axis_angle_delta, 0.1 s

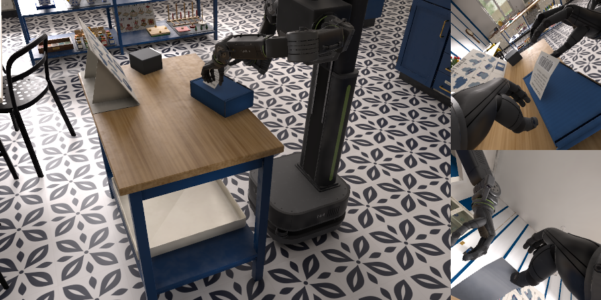R 388 -82 960, 98 4 -20, 20 2 98, 49, tips 13 8 105, 18 71 105, 3 70 105, -10 71 102, -23 73 92. L 465 24 922, -9 -3 -100, -31 95 0, 30, tips 13 -18 104, 17 -60 106, 3 -61 105, -11 -61 102, -23 -63 91. Base. Camera 1009 1379 1651, -32 -74 -59, -92 39 0

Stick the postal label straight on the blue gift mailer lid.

right position: -0.4 -0.2 -2.0; rotation: -0.21 0.98 -0.03 1.1; gripper: 4.9; thumb: -0.1 0.0 0.0; index: 0.0 0.0 0.0; middle: 0.0 0.0 0.0; ring: 0.0 0.0 0.0
left position: -4.9 1.2 0.9; rotation: -0.02 0.09 1.00 8.0; gripper: 3.0; thumb: 0.0 0.0 0.0; middle: 0.0 0.1 0.0; ring: 0.0 0.0 0.0
base: 0.0 0.0 0.0
